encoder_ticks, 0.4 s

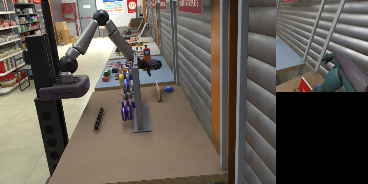R joints -21 43 -10 106 -45 -50 48, 597 272 164, 25 56 -79, 75 41 52, 84, tips 15 -3 124, 24 96 126, 6 96 126, -10 41 66, -22 39 59. Torso joints 674. Base. Camera 493 -1650 617, -1 95 -30, 100 -1 -9
1806,2542,1938,3251,1541,1475,2589,84,15,-3,124,24,96,126,6,96,126,-10,41,66,-22,39,59,674,0,0,2048

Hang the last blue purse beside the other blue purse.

1818,2655,1868,2976,1109,1407,2665,84,15,-3,124,24,96,126,6,96,126,-10,41,65,-21,39,59,674,0,0,2048
